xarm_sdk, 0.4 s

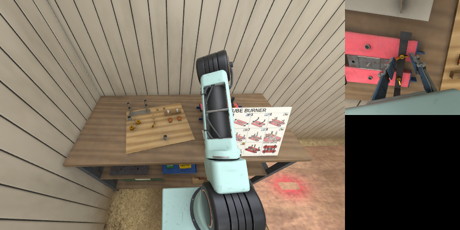R 604 -156 59, 1 0 -100, -37 93 0, 46. Base. Head -2 48. Camera -2 132 727, 66 -2 -75, -3 -100 0
arm.set_servo_cartesian([604.4, -155.7, 59.1, 179.9, 0.5, -158.4])
arm.set_gripper_position(282)
base.move(0.0, 0.0, 0.0)
head.move(-1.9, 48.4)

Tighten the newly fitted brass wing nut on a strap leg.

arm.set_servo_cartesian([602.4, -155.5, 58.8, 179.9, 0.5, -136.2])
arm.set_gripper_position(285)
base.move(0.0, -0.1, 0.0)
